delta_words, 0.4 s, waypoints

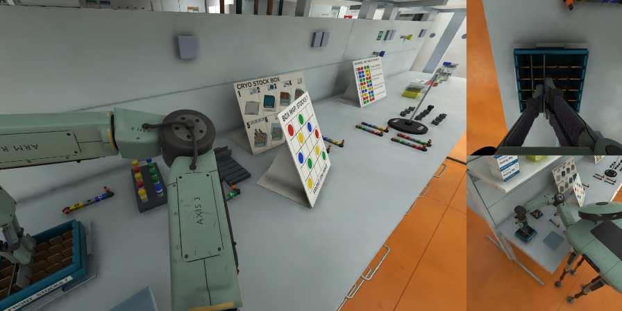R -427 369 190, 0 100 0, 81 0 58, 1. Base. Camera 452, 0 57 82, 100 0 0

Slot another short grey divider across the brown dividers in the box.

R down 11 close 1 B500500500
